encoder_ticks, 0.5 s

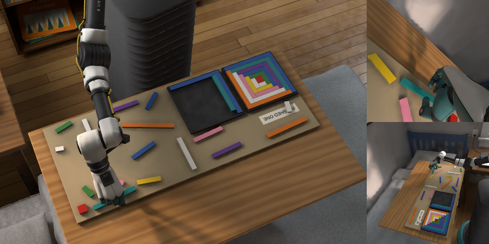R joints 42 29 53 31 -60 -15, 604 -498 31, 0 0 -100, 100 -7 0, 13, tips 17 27 106, 17 67 108, 7 43 74, -10 40 66, -21 40 59. Torso joints 347. Base. Camera 1207 -726 1563, -40 32 -86, 56 83 4
2522,2381,2655,2401,1363,1879,13,17,27,106,17,67,108,7,43,74,-10,40,66,-21,40,59,347,0,0,2048

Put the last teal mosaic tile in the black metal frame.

2530,2374,2617,2401,1390,1862,13,17,26,107,17,67,108,7,44,73,-10,40,65,-21,40,59,347,0,0,2048
